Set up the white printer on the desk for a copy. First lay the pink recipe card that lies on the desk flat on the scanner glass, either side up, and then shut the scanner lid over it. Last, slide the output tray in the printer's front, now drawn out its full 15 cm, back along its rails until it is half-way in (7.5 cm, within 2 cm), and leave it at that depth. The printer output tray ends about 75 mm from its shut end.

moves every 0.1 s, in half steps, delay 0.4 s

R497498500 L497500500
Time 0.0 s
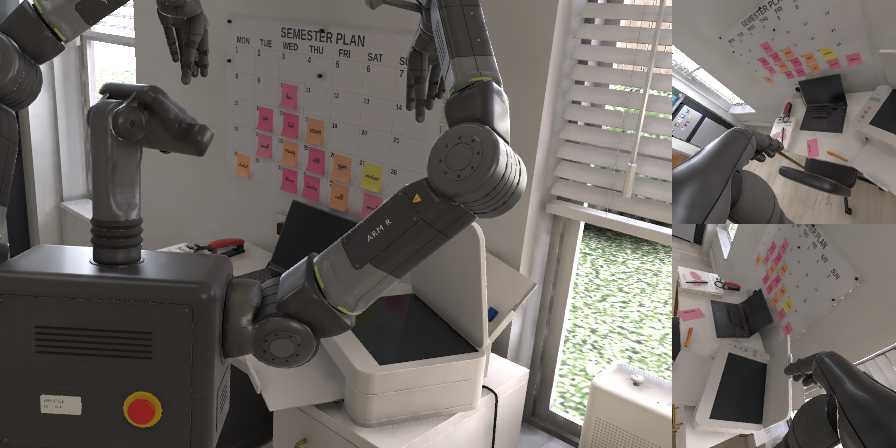C518 R534543531500600500501500600096t515488623i521606624m504606625r487607622l472604602e544549454 L441535545500600500500500400096t515512623i521394624m504394625r487393622l472396602e380533499

hold
Ri501500500r500489501l500498501
Ri502500500m501500500r500458494l502476507
Rm502500500r502437467l506446496 L497498503
Rm502500500r503449447l507439468
Ri501500500r502476456l505461455
Rr501496479l501489465
Rl500501483
Rr500500498
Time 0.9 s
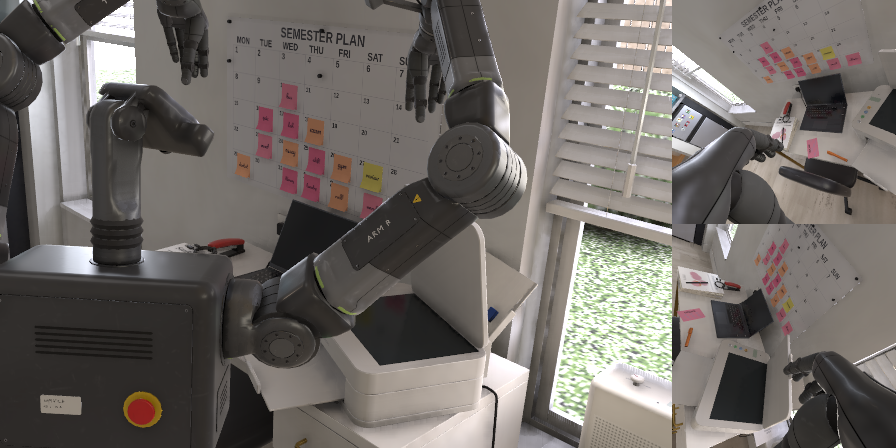C518 R534543531500600500501500600096t515488623i523605624m505606625r488551603l476563606e544549454 L441535545500600500500500400096t515512623i521394624m504394625r487393622l472396602e380533499

R497502503r500501496l501500497 L497504503
R497512505e505518509 L498514504e503518513
R498526507r500500498e508536516 L497526505e503536523
R499540508497500500500r500500499e508550519 L496542508497500500500e504550527
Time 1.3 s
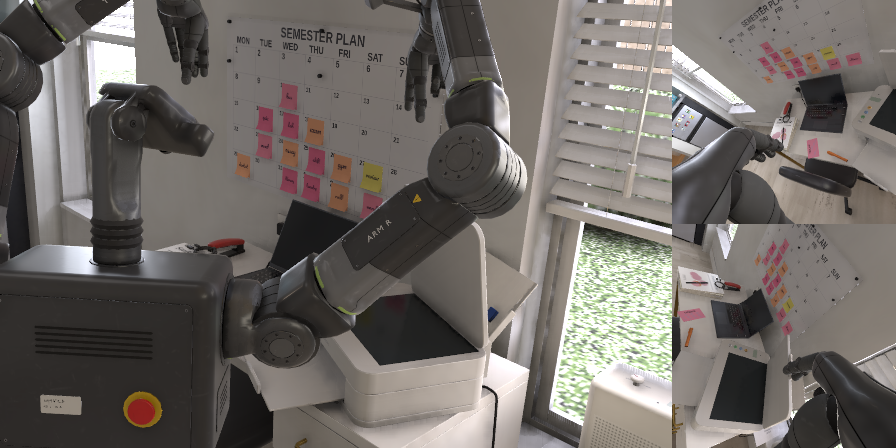C518 R534543531500600500501500600096t515488623i524605624m506606625r490539570l478539562e544549454 L441535545500600500500500400096t515512623i521394624m504394625r487393622l472396602e380533499

R499548508e510556518 L498550510e499552527
R497554505e511562514 L498556507e497554528
R497552503e511562514 L497552503e497554525
R497544500e505556516 L496544501e502550522
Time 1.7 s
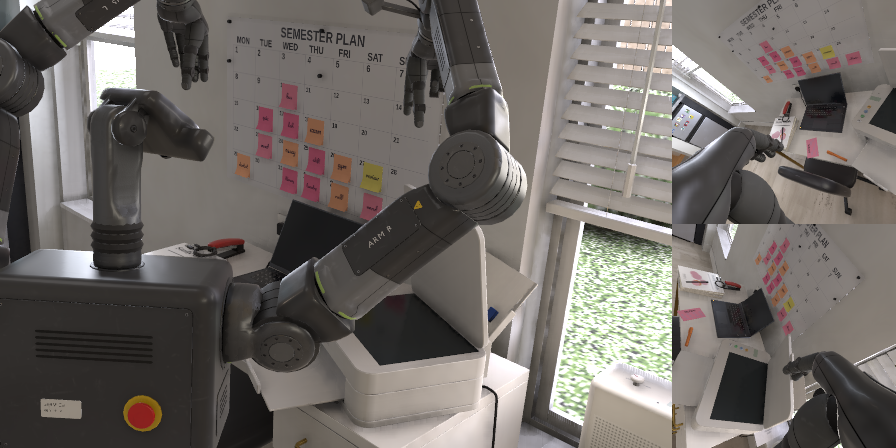C518 R534547532500600500501500600096t515488623i524605624m506606625r490540567l479539560e545555457 L441539546500600500500500400096t515512623i521394624m504394625r487393622l472396602e380539503

R497542500e504554517 L497542500e505550519
R497542503e503554516 L498544501e505550516
R498542501e501554517 L498548504497500500500e504548515
R497542500e502554519 L498558520494500499500e505554525
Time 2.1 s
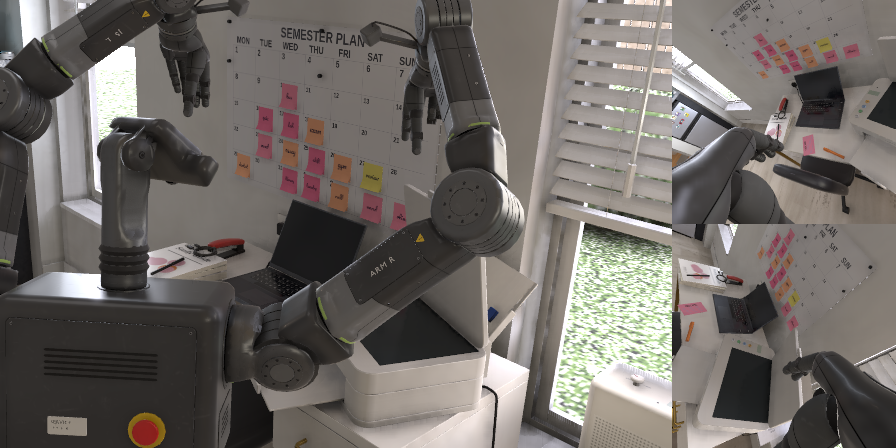C518 R534558534500600499501501600096t515488623i524605624m506606625r490540566l479539560e547568460 L441551547500600499500499400096t515512623i521394624m504394625r487393622l472396602e378550509

R497542500e502556519 L498568535493500501500e506562536
R497544500e501556520 L498580548490500500500e505568547
R497542500e501556520 L499586552488500502500e505572550
R497540497e500554518 L499584552489500499500e505572550
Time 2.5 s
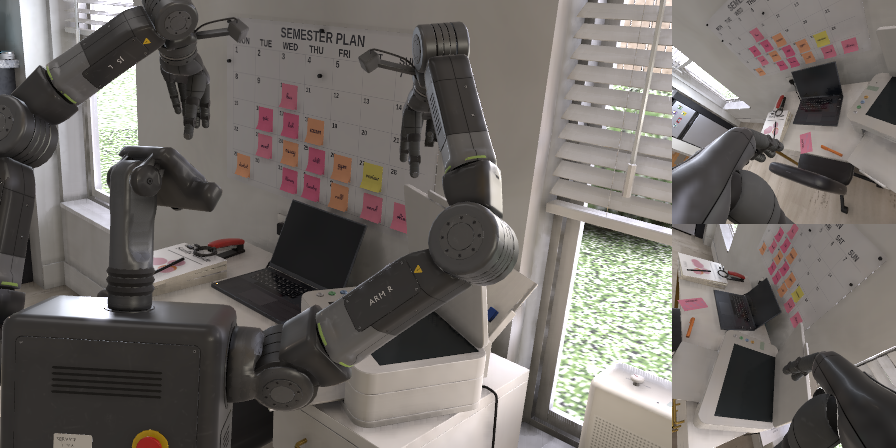C518 R534568534500600499501501600096t515488623i524605624m506606625r490540566l479539560e548579463 L441561548500600498500498400096t515512623i521394624m504394625r487393622l472396602e379561513

R496538495e498554520 L499582550489500499500e505572550
R496536493e498554520 L499584547490500500500e506574549
R498530491e494550521 L500578544490500500500e508572545
R498522488e488544520 L499562534493500501500e515566534
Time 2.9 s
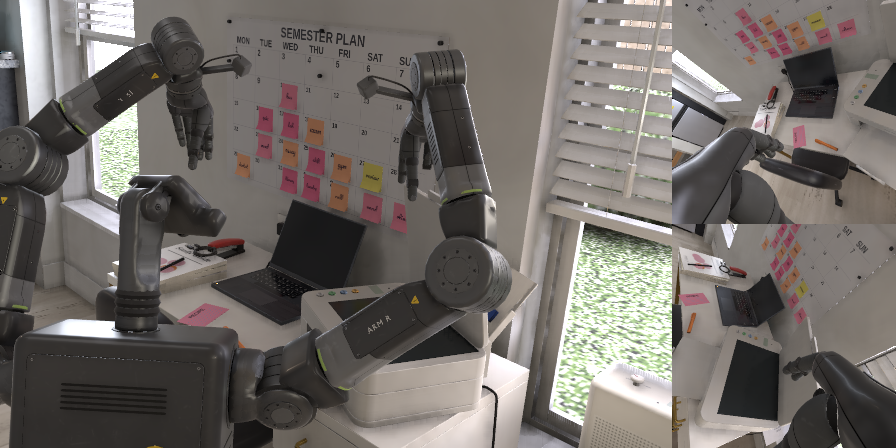C518 R534577534500600499501501600096t515488623i524605624m506606625r490540566l479539560e548592467 L441578559500600491500491400096t515512623i521394624m504394625r487393622l472396602e379576523

R497510487502500499500e490528513 L498538520496500501500e512542521
R496498488
L498498494
hold
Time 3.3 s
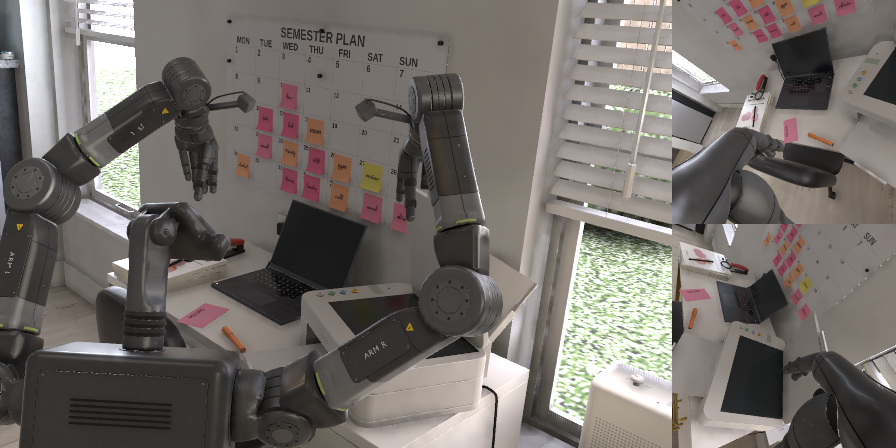C518 R534585533500600499501501600096t515488623i524605624m506606625r490540566l479539560e546602471 L441595569500599483500483401096t515512623i521394624m504394625r487393622l472396602e380591533

hold
hold
R498520491503498500500t500504501i500495501m500496500e515522483 L491502505503506497500
R498542476508496501500m500495500e527546460 L483500501508514494500
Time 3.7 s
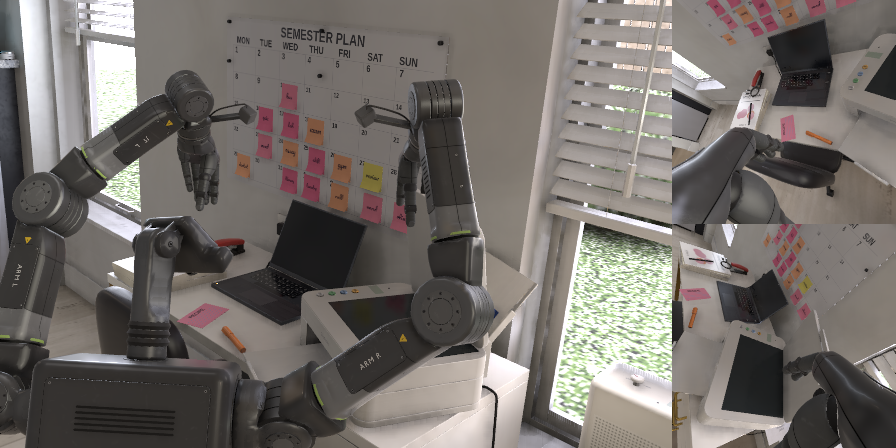C518 R534585531500600500501500600096t515488623i524605624m506606625r490540566l479539560e546603470 L441598569500598482500482402096t515512623i521394624m504394625r487393622l472396602e380592533

R498570460513492500500t500504501m500495500e539576440 L474500503512522490500
R498588453516490500500t500505501i500498500m500499500l500500499e544598433 L470504504517526489500
R498598450516490500500t500501500i500499500m500499500e546616442 L468506508518528488500
R498598453516490500500i500501500e552628475 L468504508518528488500
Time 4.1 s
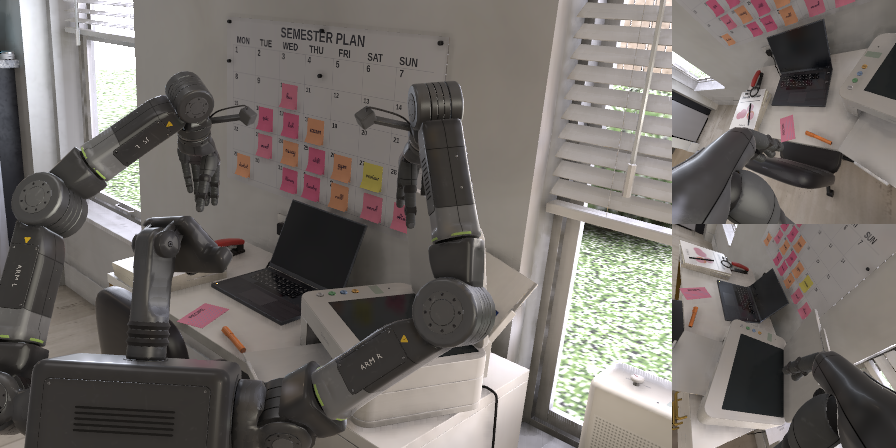C518 R534589531500600501500499600096t515490624i524602625m506604625r490540566l479539560e548608467 L440599571500599483497483401096t515512623i521394624m504394625r487393622l472396602e376593534

R497580461513492500500t500499500i500501500 L472504507515524490500
R499562470510494500500 L478502505511520491500
R497552471507494499500 L481502502509516492500
R497548474507494499500e528570550 L483502501509514492500
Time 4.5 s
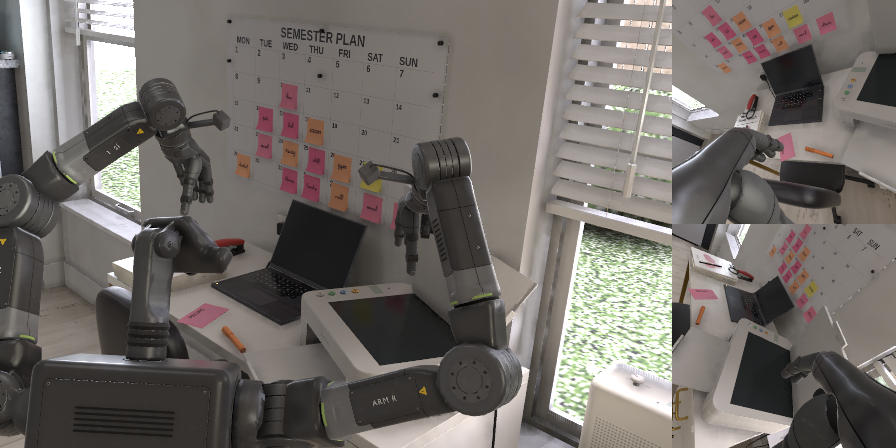C518 R535607522499599512493488599092t515494624i524599625m506601625r490540566l479539559e559632456 L434600572505600495477497403096t515512623i521394624m504394625r487393622l472396602e361597537

R497544477506496498500e516562526 L484502503508514494500
R495538481504496499500e501548492 L484500503506512495500
R495538481504496499500e487546456 L486500501506512495500
R496538480506496501500e479550440 L486502501509512495500
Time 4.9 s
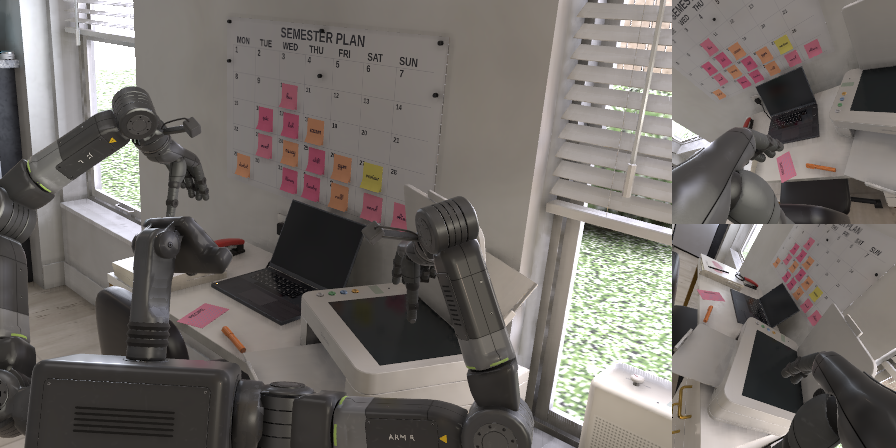C518 R535621516497598520488480597093t515493624i524600625m506601625r490540566l479539559e567651466 L430600573511599503464507407096t515512623i521394624m504394625r487393622l472396602e352601539

R493544482507494499500e468552426 L484502503509512495500
R481566490510490500500e456572420 L478502505512518493500
R467584501512486498500 L471504506517526489500
R452582526509484498500 L465508511517530486500
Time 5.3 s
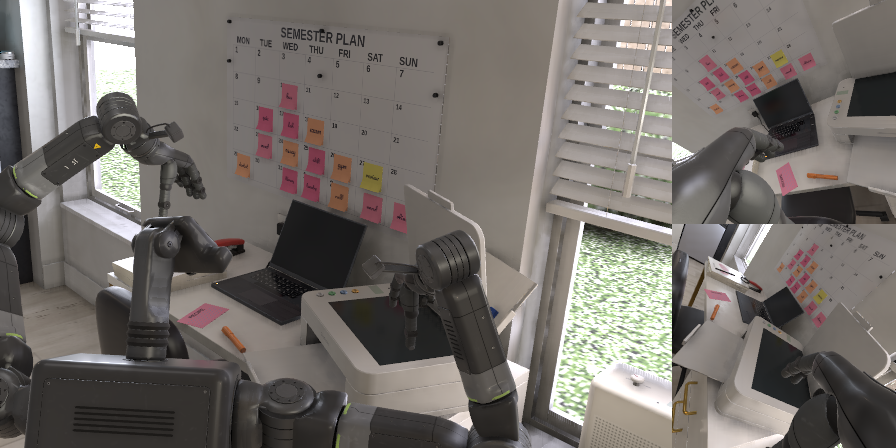C518 R534630512497597524486476596093t515493625i524600625m506601625r490540566l479539559e565661459 L428601574515599508456513411096t515512623i521394624m504394625r487393622l472396602e346605540

R441562554506484498500 L465506511517530486500
R434538571503486497500 L466504509518530488500
R432520581500488497500e534462545 L469504507518528488500
R431508587497490497500e549438576 L474504506515522490500
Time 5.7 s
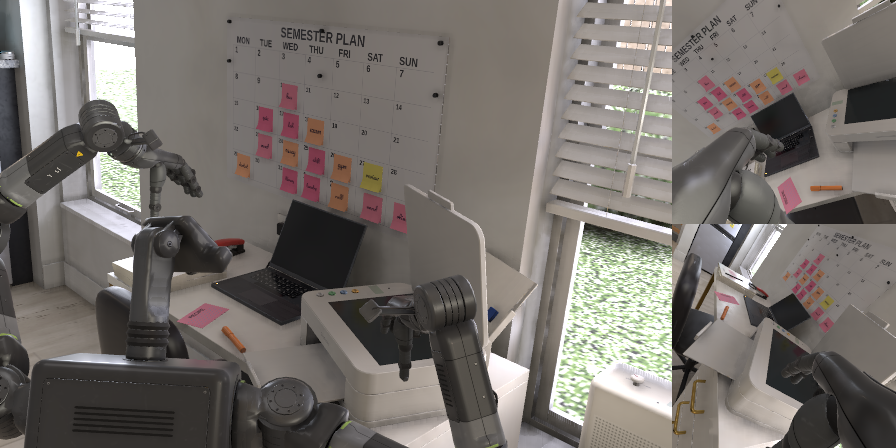C518 R530645512495595530478469593093t515493625i524600625m506601625r490540566l479539559e557676446 L423602576522596515444525421096t515512623i521394624m504394625r487393622l472396602e337613541

R431504590495490497500e554428598 L479504506509516492500
R434500590496490498500 L488500502
R432500591497490497500 L495498497502504499500
R432500591497490497500
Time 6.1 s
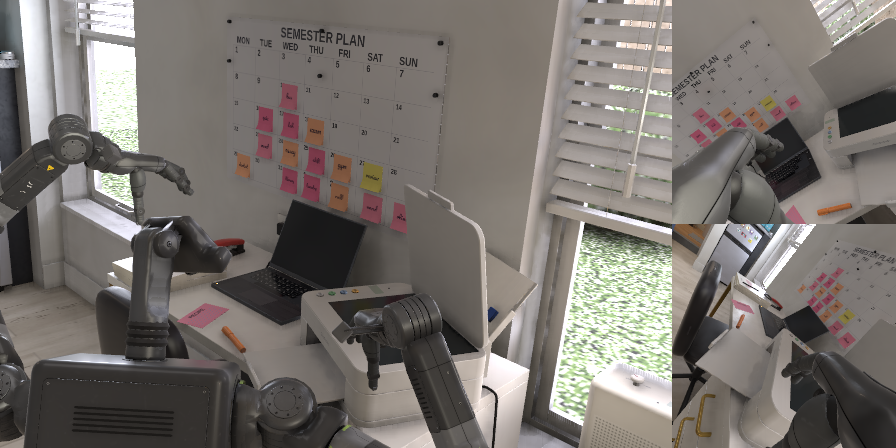C518 R515653527494595530468469590093t515493625i524600625m506601625r490540566l479539559e563671455 L417603578534592522432540438096t515512623i521394624m504394625r487393622l472396602e328624542

R432500591497490497500
R432500591497490497500
R432500591497492497500
R431500590497492497500e467474637
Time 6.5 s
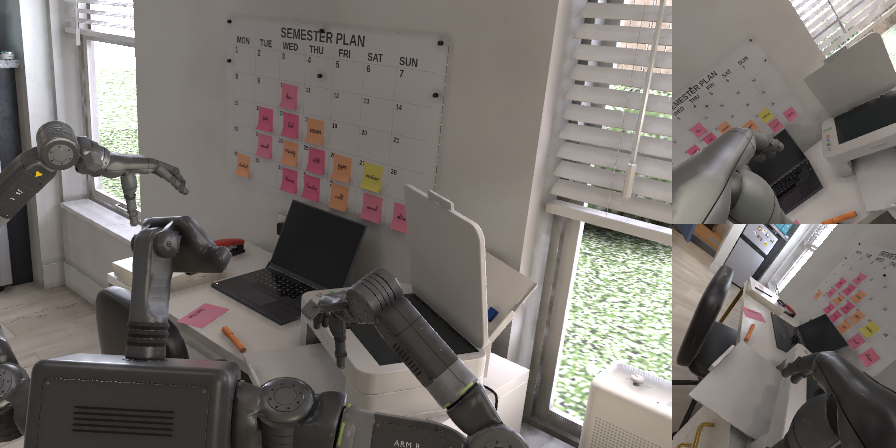C518 R501654545495596526460474588093t515493625i524600625m506601625r490540566l479539559e569657482 L416603578537590523429543444096t515512623i521394624m504394625r487393622l472396602e326626542

R430500591497490497500
R432498591497490497500
R432500594496490498500
R434502593496492498500 L499498498
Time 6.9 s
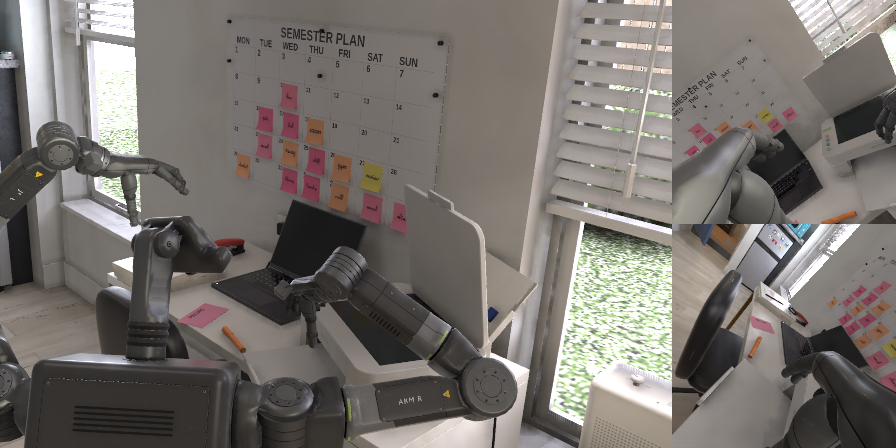C518 R486655563495597523453478586093t515493625i524600625m506601625r490540566l479539559e564651512 L416604579537590523429543444096t515512623i521394624m504394625r487393622l472396602e326626542

R432502591497492497500e437488587
R432500591497490497500
R432498591497490497500
R434502593496490498500
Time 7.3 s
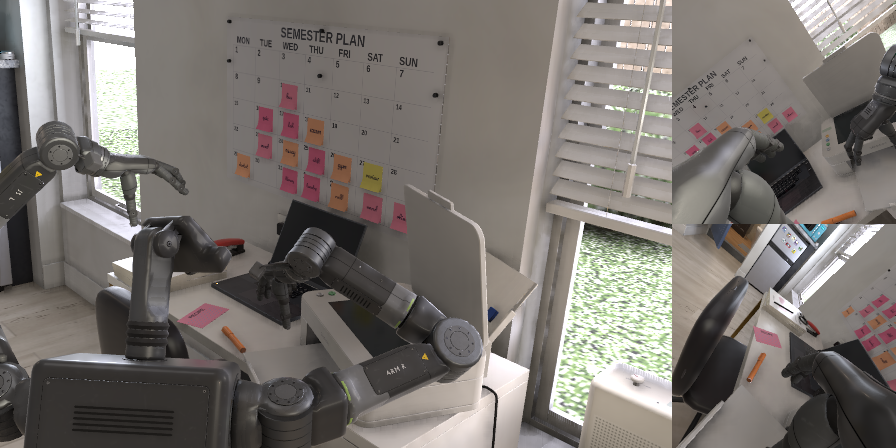C518 R471656581496598519446482582093t515493625i524600625m506601625r490540566l479539559e552648534 L416604579537590523429543444096t515512623i521394624m504394625r487393622l472396602e326626542

R434502590496492498500
R432502591497492497500
R431502592497490497500
R435506591496490498500
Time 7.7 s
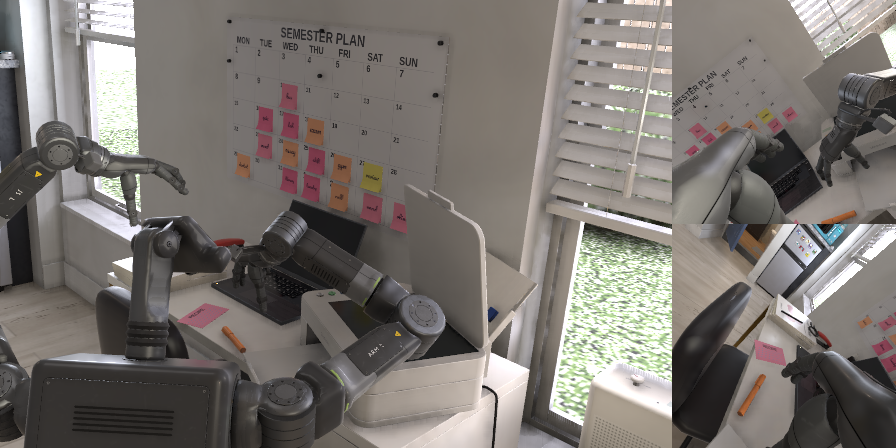C518 R456657600498599516440486579093t515493625i524600625m506601625r490540566l479539559e537646549 L415603578537590523429543444096t515512623i521394624m504394625r487393622l472396602e326626542

R436512589496490498500e403496543
R437524585497490497500e401500537
R442536578499492498500e405502529
R452550565497492500500e417512521
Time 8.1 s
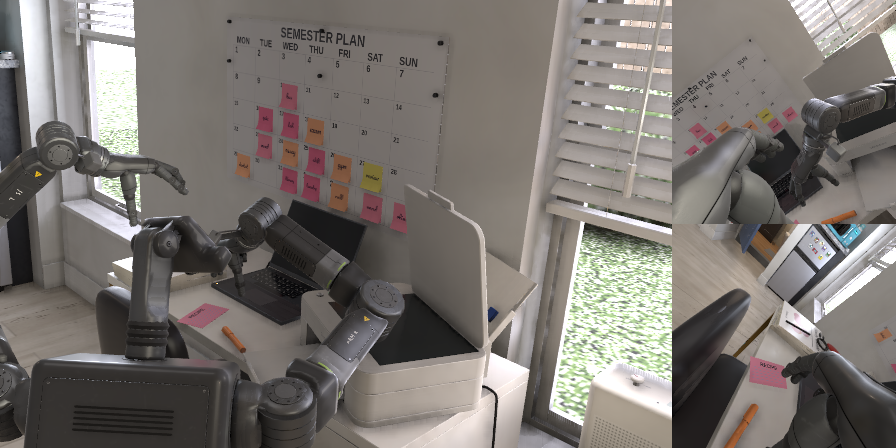C518 R442658618500599512434491574093t515493625i524600625m506601625r490540566l479539559e517645560 L415604579537590523430543444096t515512623i521394624m504394625r487393622l472396602e326626542

R464558550497494500500
R472572538496494498500
R477576532499494498500
R480578526499494498500
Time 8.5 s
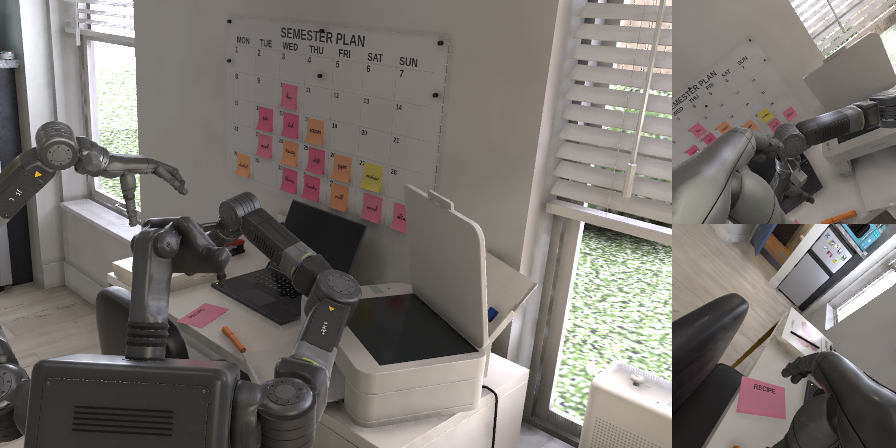C518 R428664635501600509429495570093t515493625i524600625m506601625r490540566l479539559e498644565 L415603579537590523430543444096t515512623i521394624m504394625r487393622l472396602e326625542

R482576522499494498500
R487560516
R493542511500498500500
R498520504
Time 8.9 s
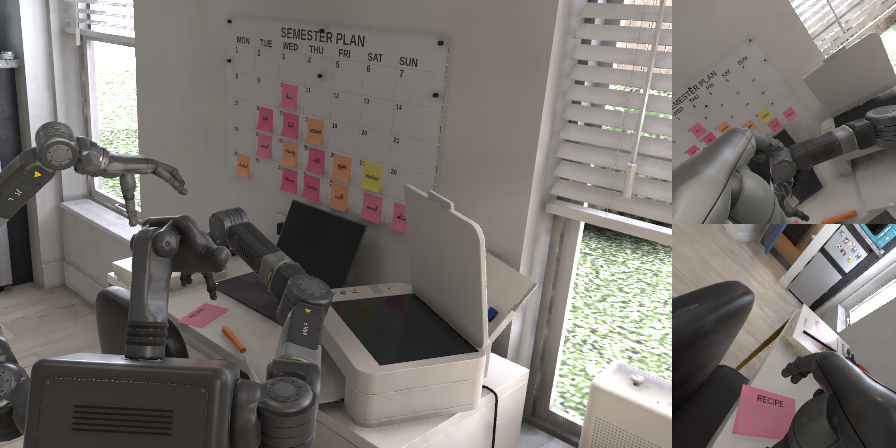C518 R422679642503600507425497566093t515493625i524600625m506601625r490540566l479539559e488651567 L415604579537590523430543444096t515512623i521394624m504394625r487393622l472396602e326626542

hold
hold
hold
hold
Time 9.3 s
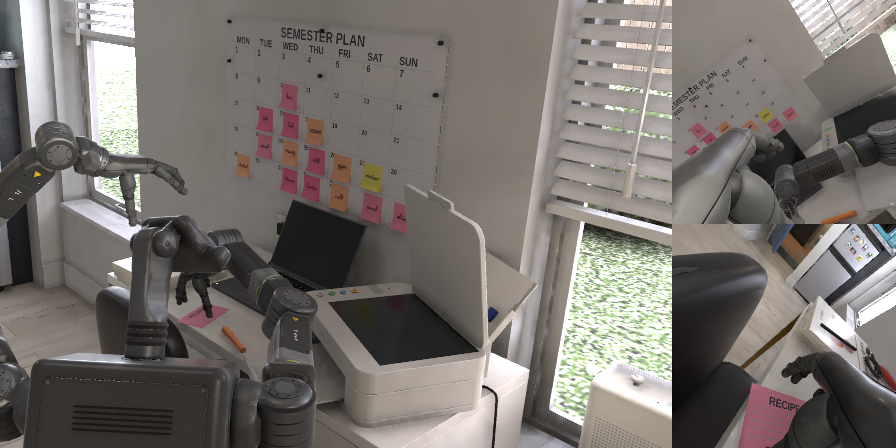C518 R419691646503600506423499564093t515493625i524600625m506601625r490540566l479539559e482656567 L415604579537590523430543444096t515512623i521394624m504394625r487393622l472396602e326626542

hold
R502496496 L503496497
R503494495 L505496496
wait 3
R502500496t500502500i500498500m500498500
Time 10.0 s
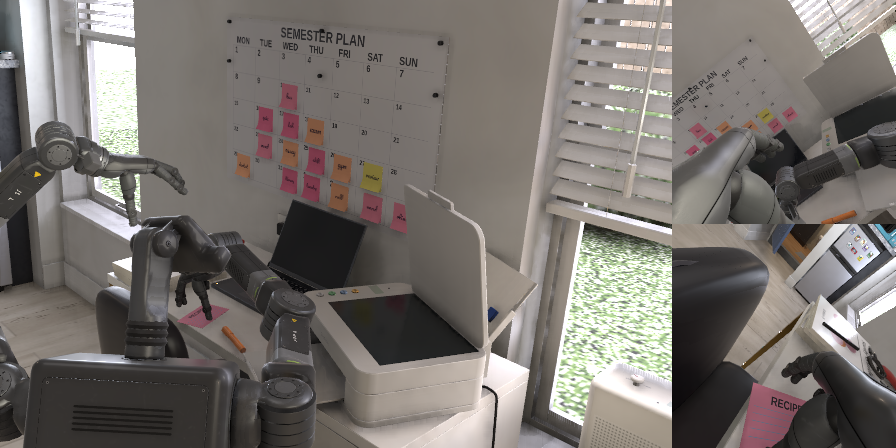C518 R419691646503600506423498564093t515493625i524600625m506601625r490540566l479539559e483656567 L415603579537590523430543444096t515512623i521394624m504394625r487393622l472396602e327625542

R505510496t500504501
R507520496t500501500
R506524498t500503500i500499500m500498500
R504520499t500507501i500497501m500496500r500500498l500500499
R503512497t500499499i500501500m500499500r500501500l500500501
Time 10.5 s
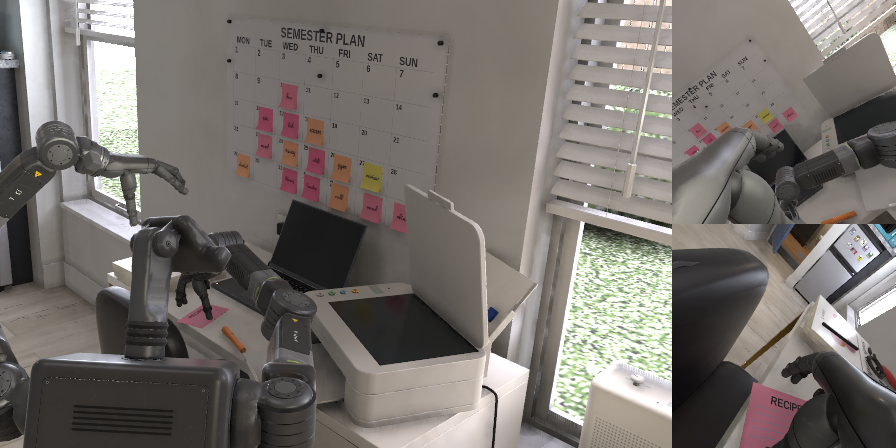C518 R419691646503600506423498564090t515494625i524599625m506600625r490540566l479539559e483657567 L415603578537590523430543444096t515512623i521394624m504394625r487393622l472396602e327625542

R502506496i500501500m500501500r500500501l500500501
R502504496r500500501
R503502497
R503504497t500499500
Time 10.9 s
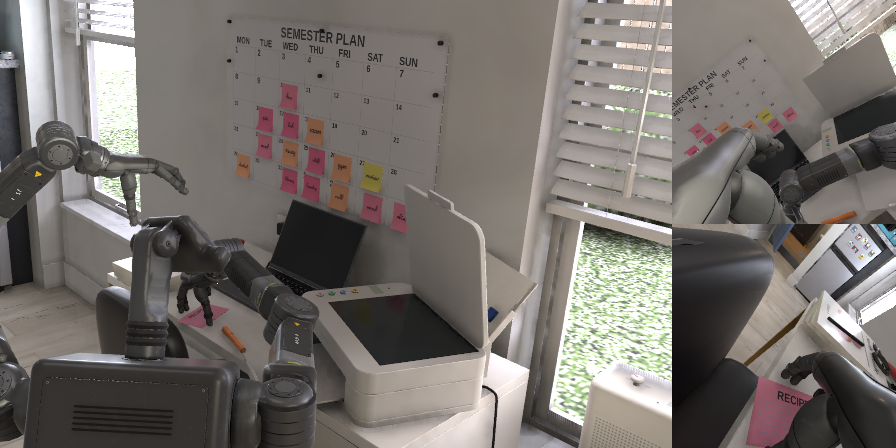C518 R420696646503600506423498564082t515500625i523597626m506597625r490540565l479539559e484659567 L416603578537590523430543444096t515512623i521394624m504394625r487393622l472396602e327625542

hold
hold
R503504497t500504500i500498500m500497500
Rt500509500i500493500m500492500
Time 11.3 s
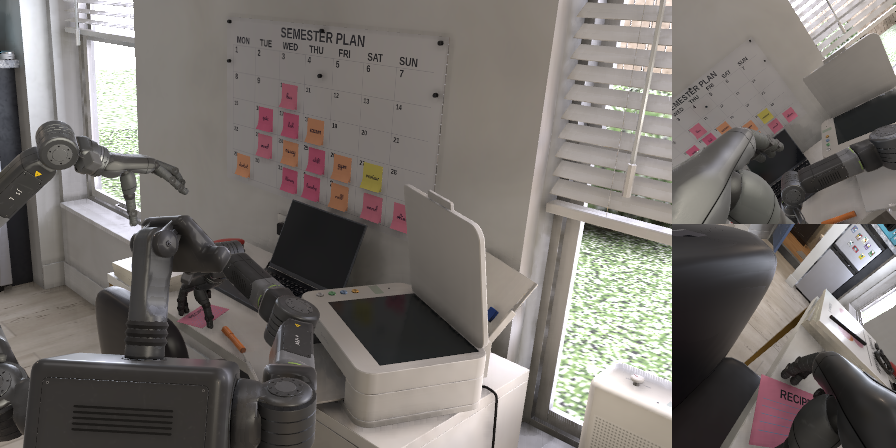C518 R420697646503600506423498564088t515496624i524598626m506598625r490540566l479539560e484660567 L415603578537590523430543444096t515512623i521394624m504394625r487393622l472396602e327625542

Rt500513500i500489500m500488500
Rt500514501i500489500m500488500
Rt500514501i500489500m500488500
Rt500501500i500489500m500499500
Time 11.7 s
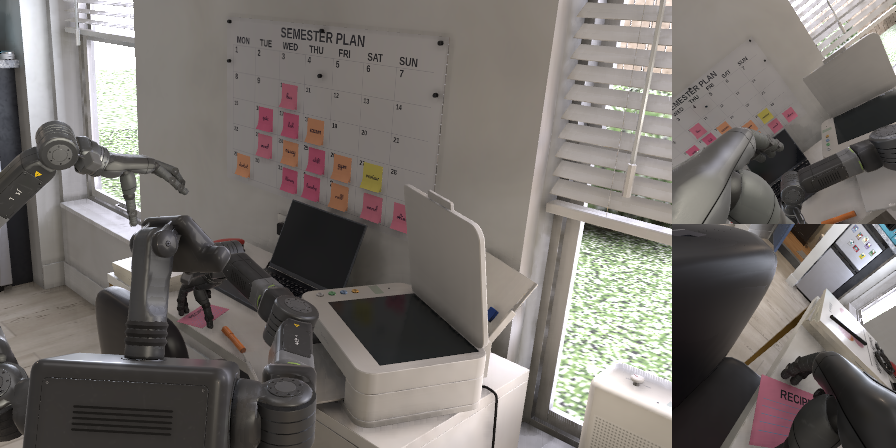C518 R420697646503600506423499564085t515497624i523596626m506596625r490540566l479539560e484660567 L416603578537590523430543444096t515512623i521394624m504394625r487393622l472396602e327626542

R502504499i500488500m500501500
Rt501503500i500501500m500499500
Rt501510501i500499500m500495500r500500498l500500498
Ri500499500r500500497
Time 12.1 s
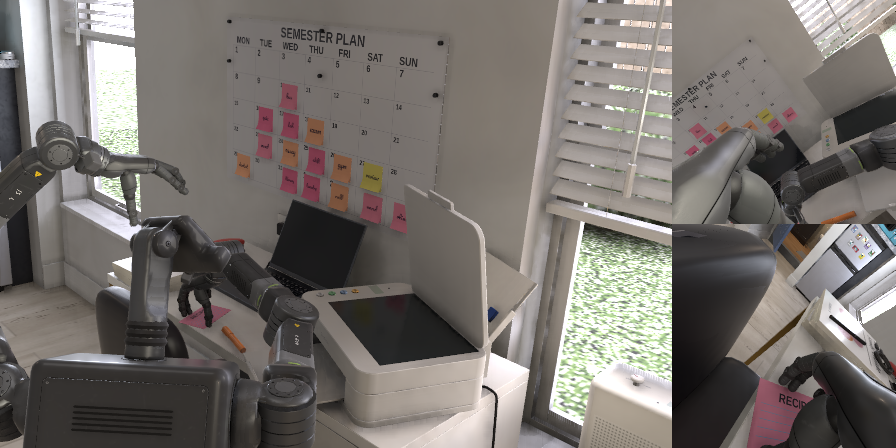C518 R420697646503600506423499564065t514504624i523584626m506586626r490540566l479539560e484660567 L416603578537590523430543444096t515512623i521394624m504394625r487393622l472396602e327626542

Rt501510500m500495499r500500497l501500497
Rt501510500i500497500r500500497
Rt501510500m500494499r500500497l501501498
Rt501511500i500497500m500493499r500500497l500500498
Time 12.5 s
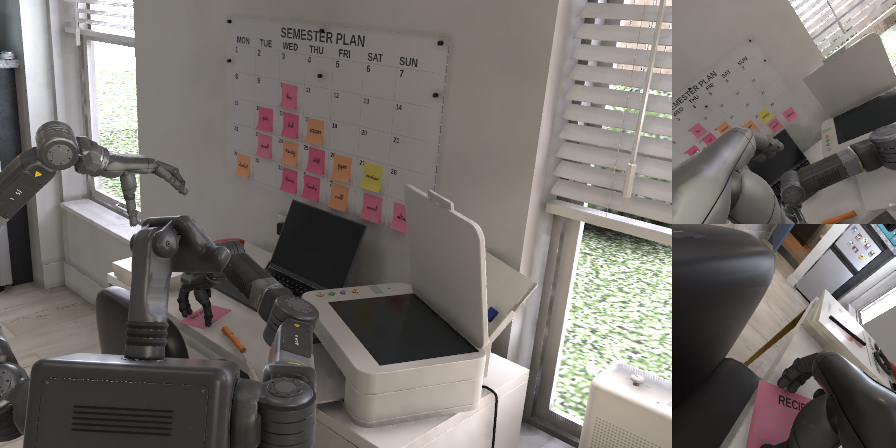C518 R420697646503600506423498564063t514505625i524582626m506585626r490540565l478539558e484660567 L416603578537590523430543444096t515512623i521394624m504394625r487393622l472396602e327626542

R502504496t501513500i500496500r500500497l500500498
Rr500500497l500500498
hold
R502496499m500492499r500501498l501501498
R502486499
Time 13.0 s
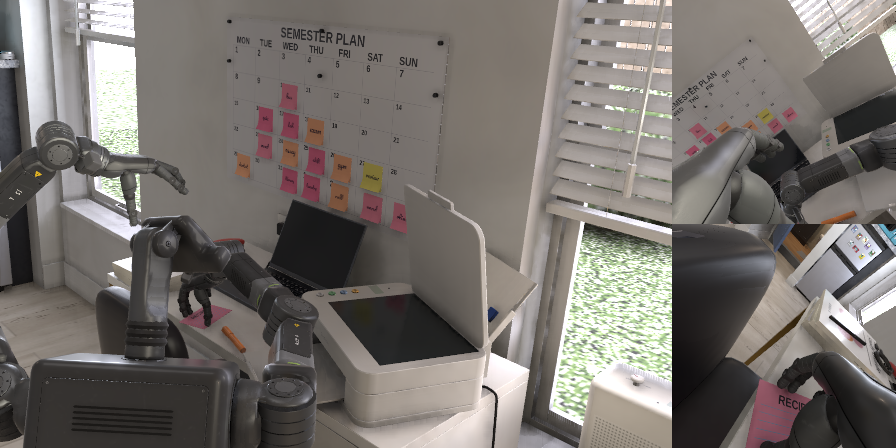C518 R420697646503600506423499564062t514507624i524581626m506585625r490540561l479540555e484660567 L416603578537590523430543444096t515512623i521394624m504394625r487393622l472396602e327626542

R502472496
R503450495r499501499l500501499
R508432494
R525422483500506500500
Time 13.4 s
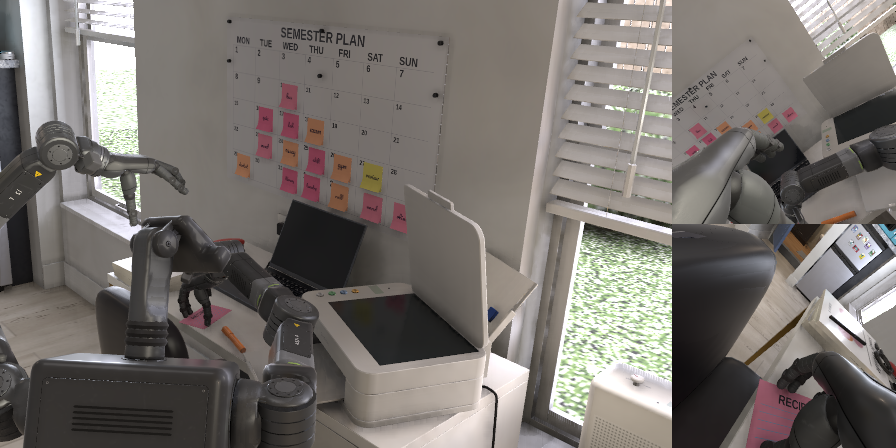C518 R420696646503600506423499564060t515508625i524579626m506586626r490540558l479540553e484659567 L416603578537590523430543444096t515512623i521394624m504394625r487393622l472396602e327626542

R543418470500512500500t500512499r500501499l500500499
R562420462500516500500
R570420456500518500500e578464485
R573424453498520501500
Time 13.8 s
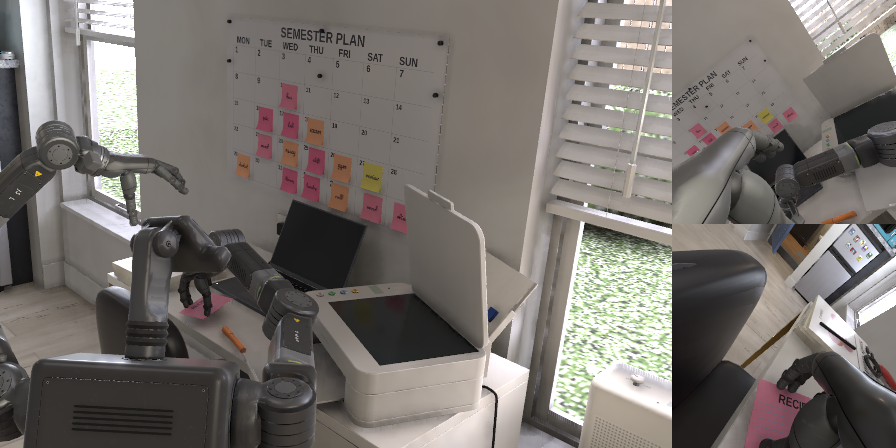C518 R421686645503600506424498564059t515508625i524579626m506586626r490541557l479541552e486653567 L415603578537590523430543444096t515512623i521394624m504394625r487393622l472396602e327625542

R573428451498520501500
R579434448497520500500
R584442447499520498500
R587452445500520500500
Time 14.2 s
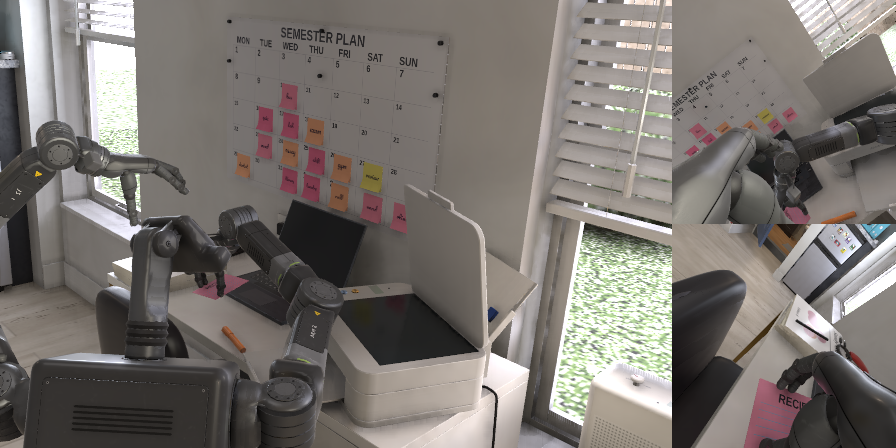C518 R434669638504600506432498573059t516509625i524579626m506586626r490542556l478541551e503646565 L416603578537590523430543444096t515512623i521394624m504394625r487393622l472396602e327626542

R590462442498518501500e575488459
R591474441497518500500e574494455
R594482439499518498500e576498448
R594492439499516498500
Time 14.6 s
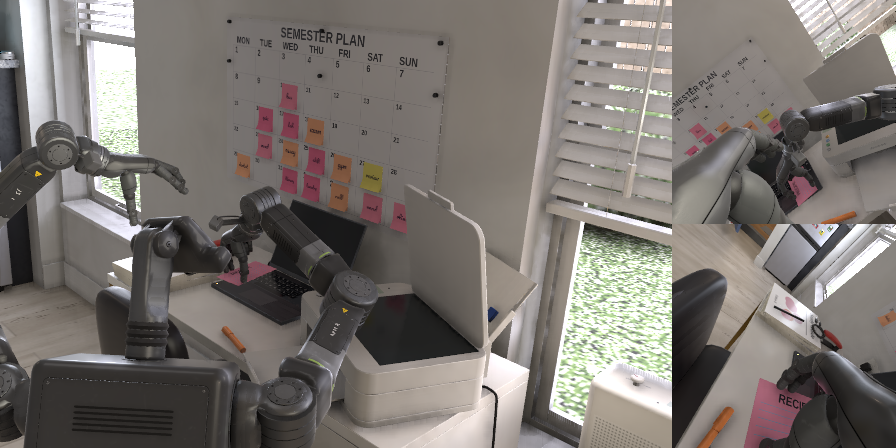C518 R451656629505600506444498583059t516509625i524580626m506586626r490542556l478541551e519642559 L416603578537590523430543444096t515512623i521394624m504394625r487393622l472396602e327626542

R597496439497516500500
R594498441497516500500
R596498440500516500500
R594498439500516500500
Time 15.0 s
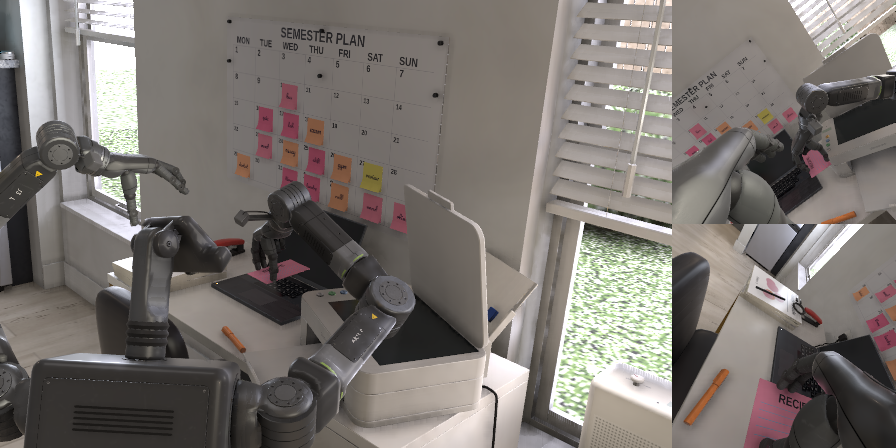C518 R471652617505600505455498589059t516509625i524580626m506586626r490542556l478541551e536641549 L416603578537590523430543444096t515512623i521394624m504394625r487393622l472396602e327625542

R594498439497516500500
R594498439497516500500e547510428
R591500441499516498500e545512422
R591506441500516500500
